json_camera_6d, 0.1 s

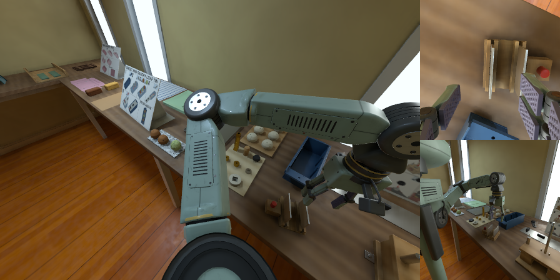R 309 164 386, 0 73 68, -96 -19 20, 63. Base. Camera 533, 0 -73 -68
{"arm": {"position": [0.309, 0.164, 0.386], "rotation": [-0.278, 0.656, -0.701, -0.961, -0.188, 0.205], "gripper": 0.063}, "base": [0.000, 0.000, 0.000]}

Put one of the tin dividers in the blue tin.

{"arm": {"position": [0.302, 0.195, 0.387], "rotation": [-0.311, 0.643, -0.700, -0.950, -0.209, 0.231], "gripper": 0.030}, "base": [0.000, 0.000, 0.000]}
